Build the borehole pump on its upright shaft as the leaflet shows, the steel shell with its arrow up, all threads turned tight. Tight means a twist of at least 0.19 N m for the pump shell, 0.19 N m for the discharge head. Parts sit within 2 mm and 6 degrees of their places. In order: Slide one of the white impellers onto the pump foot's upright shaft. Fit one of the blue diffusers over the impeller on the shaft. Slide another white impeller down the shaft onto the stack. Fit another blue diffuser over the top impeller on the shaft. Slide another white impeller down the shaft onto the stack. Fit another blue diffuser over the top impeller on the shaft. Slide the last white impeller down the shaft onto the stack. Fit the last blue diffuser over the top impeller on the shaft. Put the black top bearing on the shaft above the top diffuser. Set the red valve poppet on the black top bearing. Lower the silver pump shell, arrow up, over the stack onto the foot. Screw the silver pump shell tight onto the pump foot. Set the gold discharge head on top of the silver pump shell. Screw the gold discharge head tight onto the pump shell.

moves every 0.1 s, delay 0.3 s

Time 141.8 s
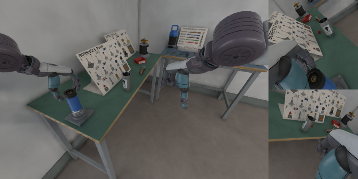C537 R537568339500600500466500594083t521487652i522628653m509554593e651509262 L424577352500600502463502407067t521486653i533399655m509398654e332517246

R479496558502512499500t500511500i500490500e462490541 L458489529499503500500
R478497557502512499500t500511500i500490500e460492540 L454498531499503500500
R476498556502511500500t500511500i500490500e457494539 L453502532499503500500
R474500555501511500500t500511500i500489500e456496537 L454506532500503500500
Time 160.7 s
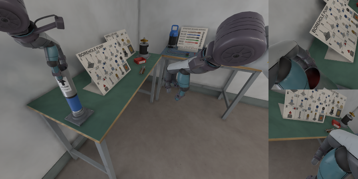C537 R538569338499600500464500593016t521533653i523584655m509554593e653530264 L425553352499600501534501406050t521479653i534408654m509409655e341498256

L500522499
L500522499
L500522500
L500523499
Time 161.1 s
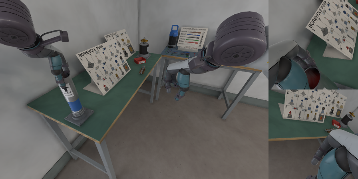C537 R538569338499600500464500593016t521533653i523584655m509554593e653530264 L425561351499600501534501406050t521479653i534408654m509409655e340500256

L500523499
L500522499
L500519499t502481497i498510499e499509504
L500515499
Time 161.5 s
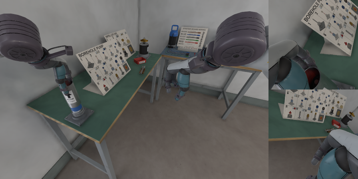C537 R538569338499600500464500593016t521533653i523584655m509554593e653530264 L425572352499600501534501406050t521479653i534408654m509409655e340503258

L500508499
hold
Lt500482497
hold
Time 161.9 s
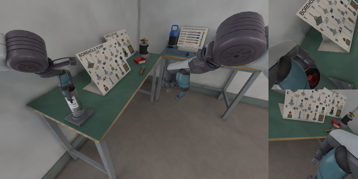C537 R538569338499600500464500593016t521533653i523584655m509554593e653530264 L425578352499600501534501406050t523479653i533407655m509409655e340505259

Lt500483497m501509497
L500501498499509500500
L500501498499526500500
L499501498499539500500
L499501498499542499500t500482497i499512498m500510498
L500502498499540499500
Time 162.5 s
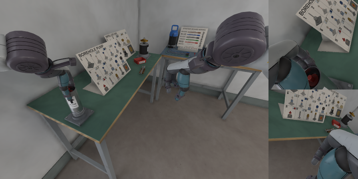C537 R538569338499600500464500593016t521533653i523584655m509554593e653530264 L425578352499600500526501404050t522478653i533407655m510408655e337508256

L500502498499538499500
L500502498499538499500
L499502498499537499500
L499502497499537499500
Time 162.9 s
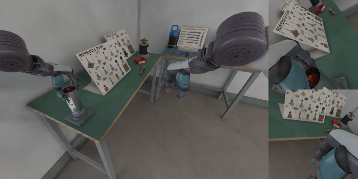C537 R538569338499600500464500593016t521533653i523584655m509554593e654530264 L425578352498600501477500403050t522478653i534407655m510408655e333515249

L499502497498537500500
L499502497498538500500
L499502498498538500500t503484498i498512498m500512497
L498502498498539500500
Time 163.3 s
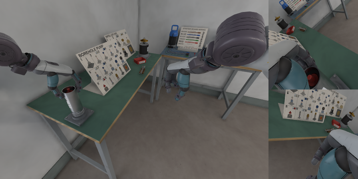C537 R538569338499600500464500593016t521533653i523584655m509554593e653530264 L425578352499600502432501426050t520477653i534407655m510407655e332518247

L498502497498543501500e516492535
L498502497498548501500
L498502497498553501500
L498502498498557502500t505484497i499511498
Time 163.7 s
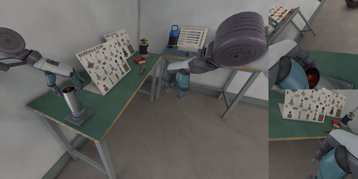C537 R538569338499600500464500593016t521533653i523584655m509554593e653530264 L425578352500600502405500470050t520477653i533407655m510407655e335515254

L498502498498560502500
L498502498498561502500
L497501498498561502500t507482497i499511498
L497501498499561503500t507479497
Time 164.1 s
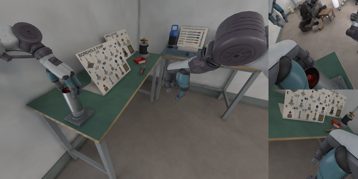C537 R538569338499600500464500593016t521533653i523584655m509554593e653530264 L425578352500600502408500540050t518478653i533407655m509407655e344511271

L497501498499561503500m500511497
L497501499499560503500
L497501499499560502500
L497501499499560502500t505480497i499509499m500509498e515487509
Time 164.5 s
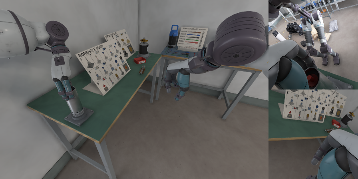C537 R538569338499600500464500593016t521533653i523584655m509554593e653530264 L425578352501600502468499595050t519479653i533409654m509409655e358507289

L497501499499544502500t502491499i499504499m500504499
Lt499500500i500499500m500499500
Lt498500500
Lt499499500i500498500m500498500
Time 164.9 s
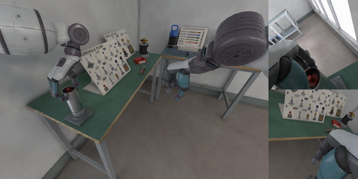C537 R538569338499600500464500593016t521533653i523584655m509554593e653530265 L425579352501600501549499587050t521480653i533409654m509410654e366503296

L499501500500501501500t500499500m500498500
Lt501500500i500497500m500497500
Lt501503500i500494500m500493500
L500500499500499500500t501506499i500491500m500490500
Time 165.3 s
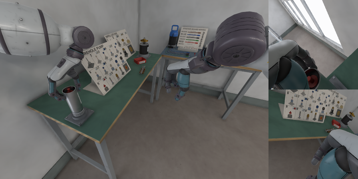C537 R538569338499600500464500593016t521533653i523584655m509554593e653530264 L425579352500600501563500577055t519484653i533408654m509409654e368501296

L500500500500483500500t501507499i500492500m500491500
L500500500500461500500t501503500
L499500500500446500500t501499500i501498500
L499501500501442499500
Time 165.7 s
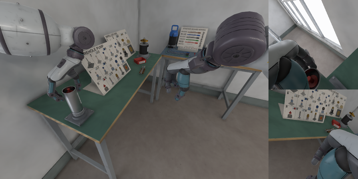C537 R538569338499600500464500593016t521533653i523584655m509554593e653530265 L425579351499600501563500578067t521487653i533400654m509400654e368502296

L499500500501441499500t500498500
L499500500501440499500
L499499500501440498500
L499500500501441498500
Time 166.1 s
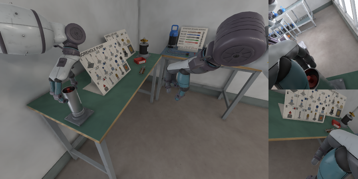C537 R538569338499600500464500593016t521533653i523584655m509554593e653530264 L425579351498600501506499600071t521489653i534397654m509397654e365503294

L499500499501441498500
L500500499501441498500
L500499499502443498500
L500499500502446498500
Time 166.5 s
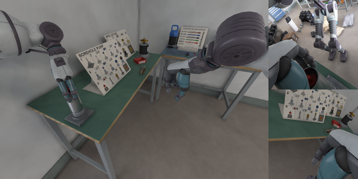C537 R538569338499600500464500593016t521533653i523584655m509554593e653530264 L425579352497600501430498572070t521488653i534397654m509397654e353506282

L501499500502450498500
L501500500502455498500
L501499500502460499500
L501499500502462499500
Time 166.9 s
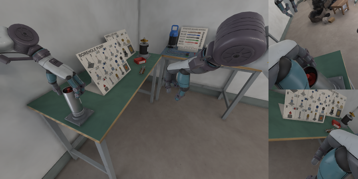C537 R538569338499600500464500593016t521533653i523584655m509554593e654531265 L424579352497600499400497501070t521488653i534397654m509397654e340509263

L501499500502464499500
L501500499502465499500
L501499499502465500500
L501499500502465501500e500493495
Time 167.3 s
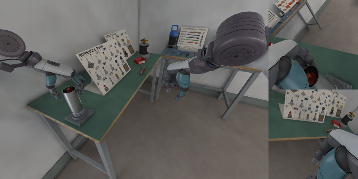C537 R538569338499600500464500593016t521533653i523584655m509554593e653530264 L424579352499600499420498440070t521488653i534397654m509397654e334511249

L501499500502466501500e501498502
L500500500501466500500e502503508
L500499500501464500500e506494514
L500500500501461501500
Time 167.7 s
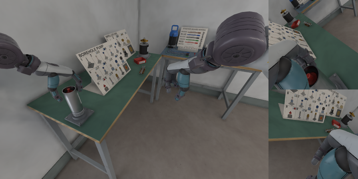C537 R538569338499600500464500593016t521533653i523584655m509554593e653530265 L425579351499600500452499412070t521488653i534397654m509397654e334509246

L501499501501458501500
L501499501501455501500
L501499501501452501500e537458544
L501499500500448502500
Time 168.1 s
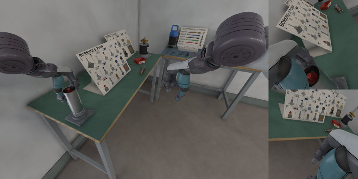C537 R538569338500600500464500593016t521533653i523584655m509554593e654531265 L425579351500600500507500400070t521488653i534397654m509397654e338503254

L501499501500444502500
L501500501500442502500
L501500501500441502500e549480547
L500500500499441502500t500496500i500504500m500503500
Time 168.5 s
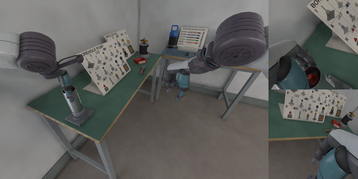C537 R538569338500600500464500593016t521533653i523584655m509554593e653530265 L424579352501600501562500421070t521488653i534397654m509397654e349492267

L500499500499441501500t500493500i500507500m500507500
L500499500499451501500t500490500i500510500m500510500
L500500500499473501500t500489500i500506500m500511500
L500500500t500501500i500505500m500505500
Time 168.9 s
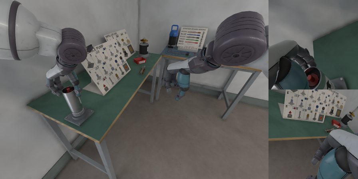C537 R538569338499600500464500593016t521533653i523584655m509554593e653530265 L424579351500600501600500491069t521487653i534398654m509397654e367482284

Lt501501500i499500500m500499500
Lt502492499i499504500m500502499
Lt502480498i499508499m500508498
L500500500t503471495i499512498m499512497
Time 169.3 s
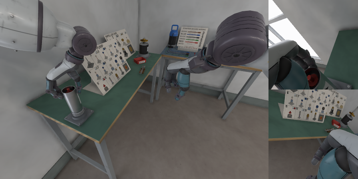C537 R538568338499600500464500593016t521533653i523584655m509554593e653530264 L425579351499600501594500534053t520481653i534407654m509408655e374481291

L499500500500510500500e495502497
L499500500499531500500t503471494i499515497m499512497
L498500500499550500500t503472495m500512497e473503476
L499500499500558500500t503473495i499514497
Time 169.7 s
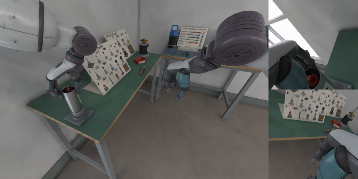C537 R538568338499600500464500593016t521533653i523584655m509554593e653530264 L425579351499600501594501534050t520480653i533409654m509410654e375481291

L499500499500560500500t502474495m500511497
L500500499500560500500t501475496i499512498m500510498
L500501499500558499500t501477496m500509498e446533449
L500501498500555499500t501478496i499511498
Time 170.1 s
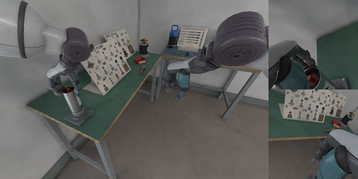C537 R538569338499600500464500593016t521533653i523584655m509554593e653530264 L424579352499600500598501478049t521480653i534409654m509410654e366483283

L500501498500553499500t500480497
L500501498500549499500t500482497m499509497
L500501497500545498500i498511498
L500502497500542498500t499483497m500509497
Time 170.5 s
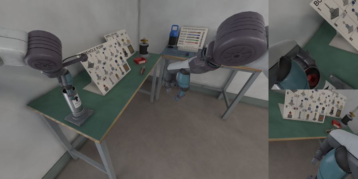C537 R538569338499600500464500593016t521533653i523584655m509554593e653530264 L425579352498600499553500415050t522479653i534408655m509410655e348493265

L500502497500540498500
L500501498499538499500t500482497i499514498m500511497
L500502498499536499500
L500502497499535499500t501481497m500513497
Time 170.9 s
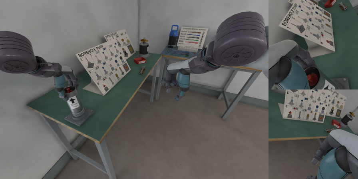C537 R538569338499600500464500593016t521533653i523584655m509554593e653530264 L425579352498600501492500400050t522478653i533407655m509408654e336507250

L499502497499535499500m500512497
L499502497498535500500t502481497
L499502497498536500500
L499502497498538500500
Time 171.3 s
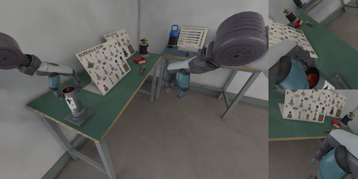C537 R538569338499600500464500593016t521533653i523584655m509554593e653530264 L425579352499600502444501417050t520478653i534407655m509408654e333513246

L499502497498539500500t503483497
L498502497498541501500
L498502497498546502500t504484498
L498502497498551502500i499513498m500512497
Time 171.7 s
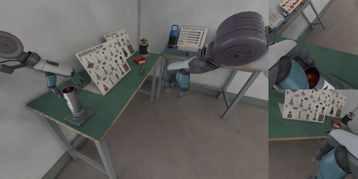C537 R538569338499600500464500593016t521533653i523584655m509554593e653530264 L425579352500600502408500460050t519477653i534407655m509407654e335512253

L498502497498555501500t505484498
L497502498498558501500e533493552
L497502498498560502500
L497502498499560503500t507484498i499511498m500511498
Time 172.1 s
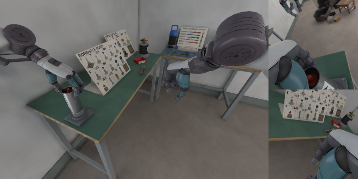C537 R538569338499600500464500593016t521533653i523584655m509554593e653530264 L425579352500600502401499514050t518478653i534408655m509408654e341509265

L497501498499560503500m500510498e539482540
L497501498499559502500i499510498
L497501499499559502500
L497501499499560502500i499509498m500508498
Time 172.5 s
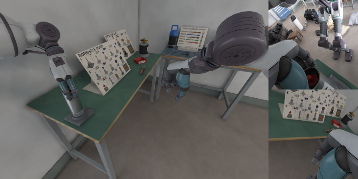C537 R538569338499600500464500593016t521533653i523584655m509554593e653530264 L425579352501600502442499581050t518479653i534409655m509409654e354506284

L497501499499560503500
L497500500500553503500t503488499i499505499m500504499
L498500500500531502500t500497500i500501500m500501500
Lt499500500i500499500m500499500
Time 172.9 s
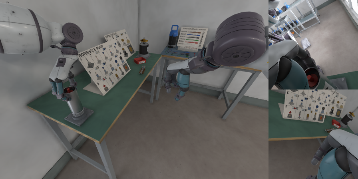C537 R538569338499600500464500593016t521533653i523584655m509554593e653530265 L425579352501600501520499598050t520481653i534410654m509410654e366501294

L498501500t499500500m500498500
Li500498500
Lt501499500m500498500
Lt501502500i500496500m500496500
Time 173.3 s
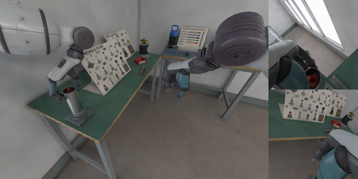C537 R538569338499600500464500593016t521533653i523584655m509554593e653530265 L425579352500600501563500578053t520483654i534409654m509410654e369499296

L499500500500501500500t502505499i500492500m500491500
L499500500500494500500t502508499i500490500m500490500
L500500500500473500500t502505500
L500501500500453500500t501500500
